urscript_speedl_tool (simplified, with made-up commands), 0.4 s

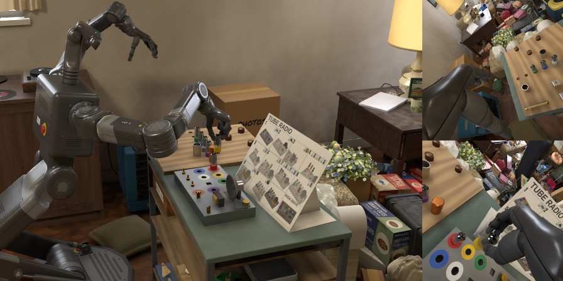R 30 808 1937, 0 100 0, 86 0 52, 17, tips 16 31 124, 24 63 125, 5 63 125, -10 42 56, -22 41 51. L -290 602 2330, 0 100 0, -88 0 -47, 96, tips 15 12 123, 21 -106 124, 4 -106 125, -13 -107 122, -28 -104 102. Base. Camera 1006, 0 39 92, 100 -1 0

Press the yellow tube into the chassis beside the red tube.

right: speedl(in_tool([-0.026, -0.007, 0.168, 0.00, 0.00, 0.04]), a=5)
right: rq_move(247)
right: set_thumb([-0.005, 0.001, 0.002])
right: set_index([0.000, 0.000, 0.000])
right: set_middle([0.000, 0.000, 0.000])
right: set_ring([0.000, 0.000, 0.000])
right: set_little([0.000, 0.000, 0.000])
left: speedl(in_tool([0.000, -0.002, 0.001, 0.00, 0.00, 0.00]), a=5)
left: rq_move(0)
left: set_thumb([0.000, 0.000, 0.000])
left: set_index([0.000, 0.000, 0.000])
left: set_middle([0.000, 0.000, 0.000])
left: set_ring([0.000, 0.000, 0.000])
left: set_little([0.000, 0.000, 0.000])
set_base([0.000, 0.000, 0.000])
